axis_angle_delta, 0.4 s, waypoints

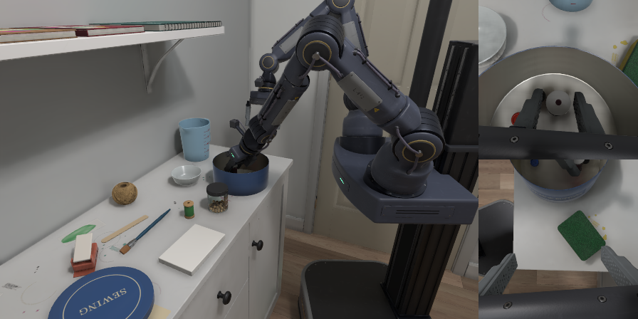R 426 -190 145, 10 31 -95, 95 -30 0, 110. L 531 -32 43, 43 -44 -79, -71 -70 0, 40. Camera 467 941 527, 4 -91 -42, -100 -4 -1

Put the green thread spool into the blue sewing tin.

right position: 0.0 0.0 0.0; rotation: -0.98 0.18 -0.04 0.1
left position: 0.3 0.8 5.0; rotation: 0.74 0.19 -0.65 0.4; gripper: 4.1
